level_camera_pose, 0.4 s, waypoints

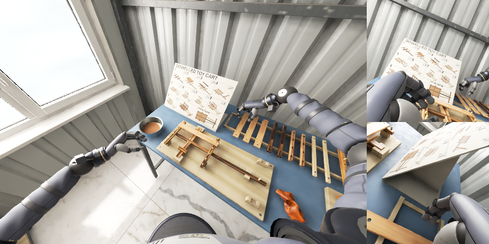R 355 496 506, -1 100 0, -75 -1 66, 39, tips 15 19 125, 24 74 125, 7 74 125, -10 40 66, -22 39 59. L -174 444 294, 95 32 4, -9 38 -92, 20, tips 15 -29 124, 21 -64 126, 4 -64 125, -12 -65 122, -28 -67 110. Base. Camera 579, 0 73 69, 100 0 0
R589624377499600500425499566039t500500500i500500500m500500500r500500500l500500500 L456611323595532504491538408020t500500500i500500500m500500500r500500500l500500500 B500500500

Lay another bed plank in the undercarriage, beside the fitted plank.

R591630379500600500418499558039m500499500l501500499 Lt500501501
